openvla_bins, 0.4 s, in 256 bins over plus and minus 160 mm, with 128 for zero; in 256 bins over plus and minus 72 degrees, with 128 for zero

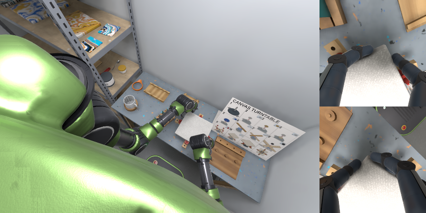R 265 268 844, 0 46 89, -98 18 -9, 27, tips 0 -28 145, 12 4 146, -12 28 146. L 204 53 955, 0 45 89, 92 -36 18, 49, tips 0 42 145, 12 -8 147, -12 -42 147. Base. Camera 979, 0 -46 -89

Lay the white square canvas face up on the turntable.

128 128 128 128 128 128 88 128 120 128 128 141 128 128 137 128 128 128 128 128 128 128 131 128 136 128 128 115 128 128 120 127 128 128 128
